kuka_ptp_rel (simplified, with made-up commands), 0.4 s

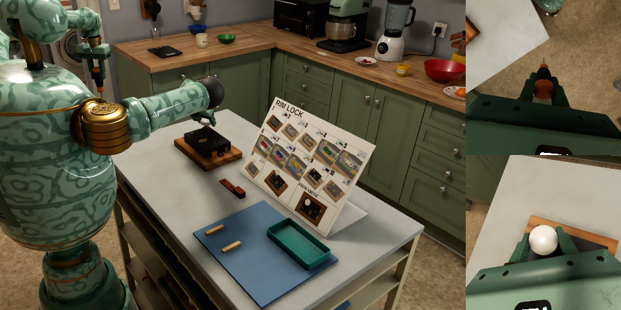R joints 97 16 -114 76 -132 56 -127, 644 -64 105, 57 11 -81, 17 -99 -1, 50. L joints -47 126 58 102 144 -104 -81, 454 313 274, 0 -1 -100, -43 90 0, 28. Torso joints 388. Base. Camera -457 -935 797, 71 48 -52, 56 -83 0

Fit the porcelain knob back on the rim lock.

R: PTP_REL {A1 -0.16, A2 -0.11, A3 -0.05, A4 -0.25, A5 0.01, A6 -0.17, A7 0.01}
R: GRIP(40.6)
L: PTP_REL {A1 -0.02, A2 0.04, A3 0.01, A4 -0.06, A5 0.02, A6 -0.01, A7 -0.03}
L: GRIP(0.0)
